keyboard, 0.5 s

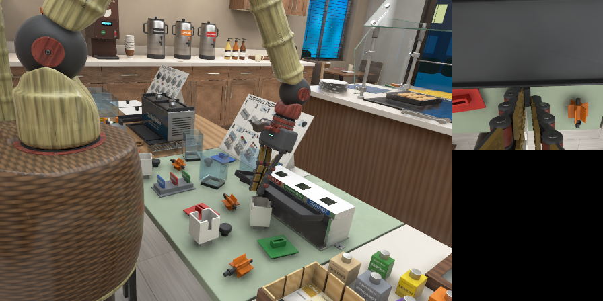R 127 420 824, -24 96 -15, 56 1 -83, 7. Base. Camera 1337, 3 36 93, 100 -8 0

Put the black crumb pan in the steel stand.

> d12 r1 w8 k3 j5 x7
